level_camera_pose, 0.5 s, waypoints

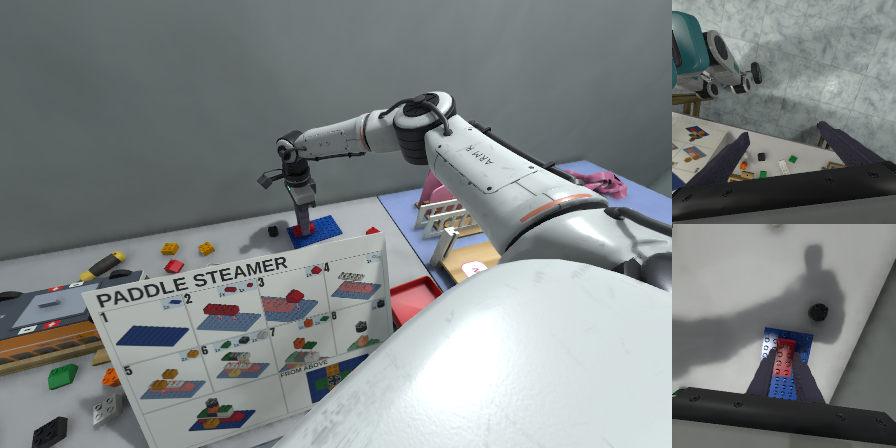R -100 493 514, 0 100 1, -42 -1 91, 30. L -452 227 -211, 0 100 0, -78 0 -63, 128. Base. Head -39 43. Camera 531, 0 68 73, 100 0 0
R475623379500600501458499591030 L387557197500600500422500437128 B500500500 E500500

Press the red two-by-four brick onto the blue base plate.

R475626380500600500459500591000
